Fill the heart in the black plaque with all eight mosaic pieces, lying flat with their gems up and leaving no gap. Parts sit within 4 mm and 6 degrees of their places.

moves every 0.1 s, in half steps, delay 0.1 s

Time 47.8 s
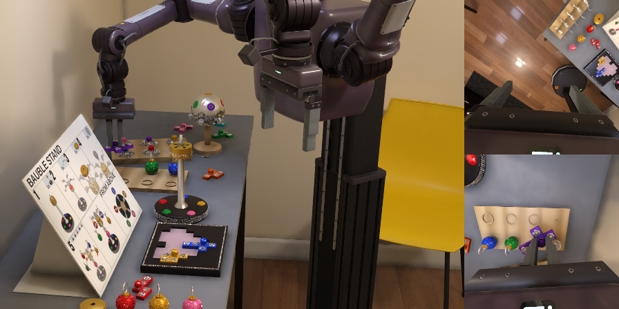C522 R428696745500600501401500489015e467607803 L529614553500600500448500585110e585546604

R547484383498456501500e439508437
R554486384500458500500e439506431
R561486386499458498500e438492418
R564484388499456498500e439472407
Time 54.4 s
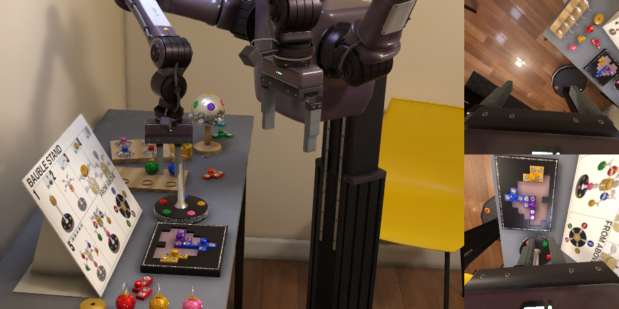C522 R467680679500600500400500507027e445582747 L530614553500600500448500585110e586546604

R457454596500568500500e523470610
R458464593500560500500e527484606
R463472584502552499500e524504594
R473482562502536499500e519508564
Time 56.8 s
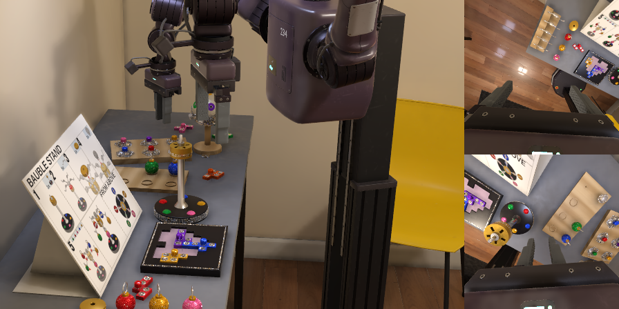C522 R463669731500600500446500584027e481580800 L492614562500600500474500597110e560546596

B498506466
B499503484
hold
hold
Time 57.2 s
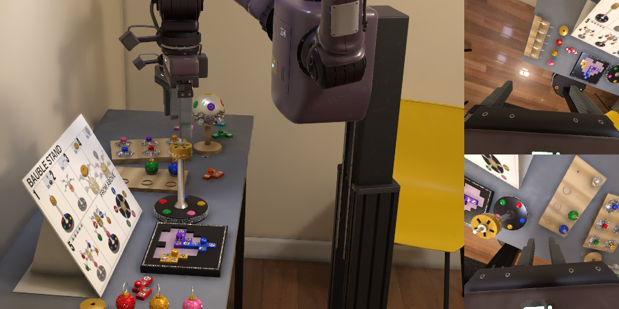C522 R466669736500600500451500587027e488580803 L484614566500600500480500598110e554546595

hold
hold
R492502517
R480506533
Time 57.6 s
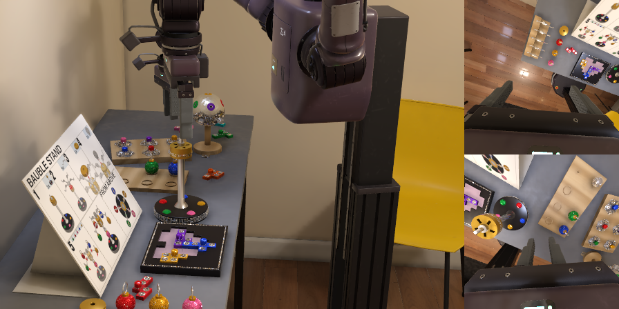C522 R465669737500600501451499587027e489581804 L484614566500600500480500598110e554546595

R462520556
R445534579
R437542589500502500500
R436546592e519520522
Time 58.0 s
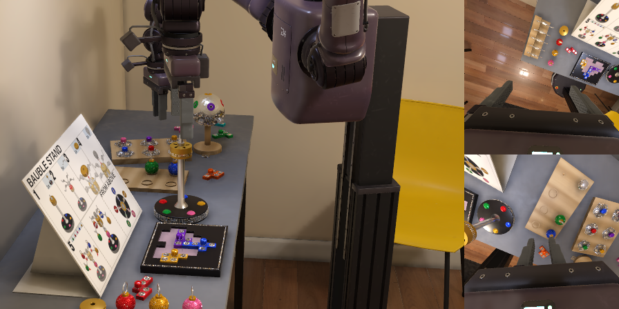C522 R453676752501600500452500588027e494587811 L484614566500600500480500598110e554546595

R437548596501502502500
R440544597501502502500
R455544601
R466542607501502502500e516534517
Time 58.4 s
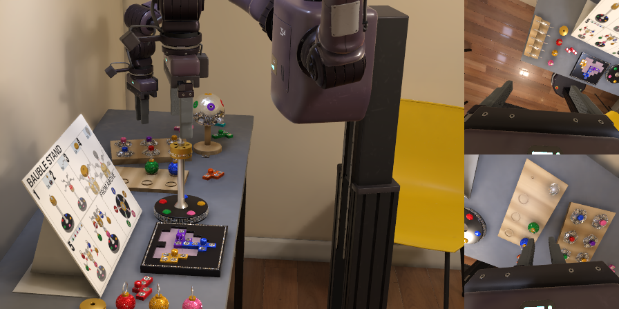C522 R440687774501600500453500588027e497592814 L484614566500600500480500598110e554546595

R485538614e531540526
R504534618501502502500
R521530616
R535526614501502502500
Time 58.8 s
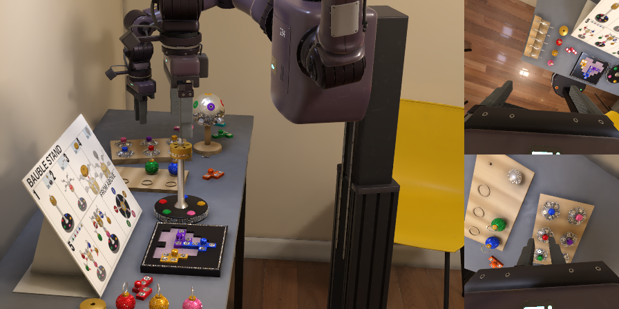C522 R440695800500600500454500589027e506600820 L484614566500600500480500598110e554546595

R547520611500504500500
R554516607
R560512605
R567510602501502502500e564518516
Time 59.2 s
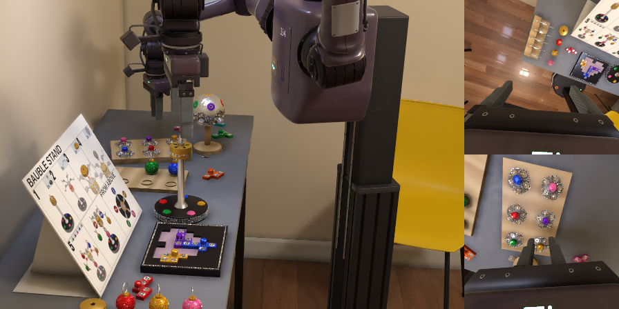C522 R453700828500600499456501590027e521606826 L484614566500600500480500598110e554546595

R572508597e559508511 Le496498495
R575508596502502499500
R577510595502502499500
R574508594500502500500e537496504
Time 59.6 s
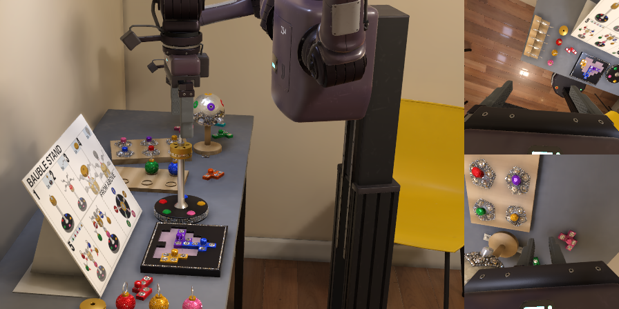C522 R467702847500600500457500590027e534608828 L484614566500600500480500598110e554546594

R575512596500502500500
R577516595
R574520592503502501500
R573526590502504499500
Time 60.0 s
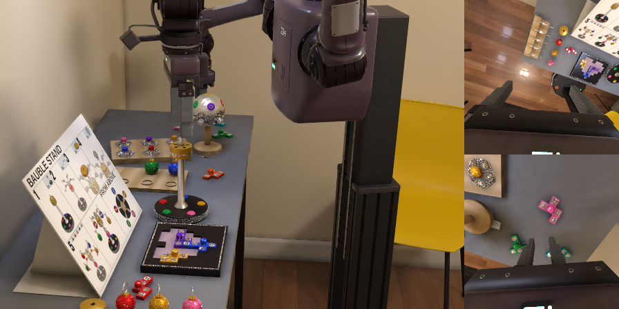C522 R486707871500600500458500591027e539607828 L484614566500600500480500598110e554546595

R566536580
R553542566
R533538540
R513530514e472496497
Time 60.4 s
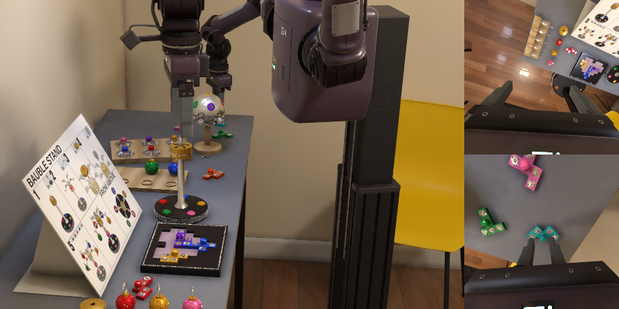C522 R495716883500600500459501591027e531607827 L484614566500600500480500598110e554546595

R504516500
hold
hold
hold
